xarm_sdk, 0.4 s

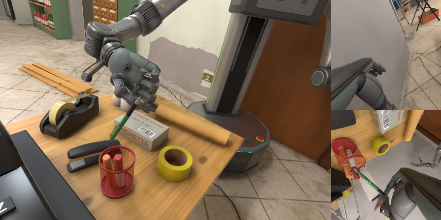R 694 -554 700, 99 16 0, -14 87 -48, 0, tips 21 44 128, 22 64 130, 8 54 74, -12 51 67, -26 50 60. L 601 266 618, 0 0 -100, -100 0 0, 114, tips 18 13 147, 25 -124 148, 5 -125 149, -15 -125 145, -33 -123 122. Camera 999 -531 875, -86 9 -51, 3 99 14
right.set_servo_cartesian([694.3, -553.9, 700.2, -90.3, 61.6, -81.2])
right.set_gripper_position(0)
right.move_thumb(20.8, 43.5, 127.9)
right.move_index(22.4, 63.8, 129.7)
right.move_middle(7.9, 53.7, 74.2)
right.move_ring(-11.8, 51.1, 66.9)
right.move_little(-26.1, 49.8, 60.5)
left.set_servo_cartesian([600.6, 265.7, 618.5, 179.9, 0.1, -90.0])
left.set_gripper_position(850)
left.move_thumb(17.9, 12.6, 147.0)
left.move_index(25.1, -124.1, 148.4)
left.move_middle(4.8, -124.5, 149.1)
left.move_ring(-14.9, -125.3, 144.6)
left.move_little(-33.4, -123.0, 122.4)

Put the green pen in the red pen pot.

right.set_servo_cartesian([708.6, -549.4, 702.0, -78.6, 69.9, -76.8])
right.set_gripper_position(3)
right.move_thumb(21.7, 49.2, 125.1)
right.move_index(23.6, 57.7, 126.2)
right.move_middle(8.0, 53.3, 74.4)
right.move_ring(-11.9, 51.4, 66.8)
right.move_little(-25.6, 49.8, 60.4)
left.set_servo_cartesian([600.6, 265.6, 618.5, 179.9, 0.0, -90.0])
